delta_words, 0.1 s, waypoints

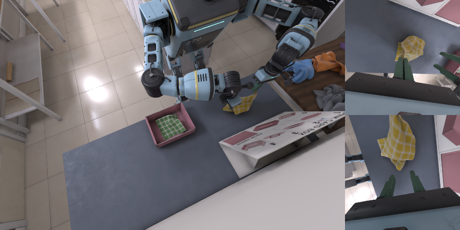R 245 711 417, 22 97 12, 41 2 -91, 40. L 379 684 481, -20 98 -8, -90 -21 -39, 2. Base. Camera 819, -5 89 45, 100 6 0

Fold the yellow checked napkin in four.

R right 0 tipaway 0 L right 1 up 39 away 2 tipnear 1 tipleft 2 open 1 B500499500
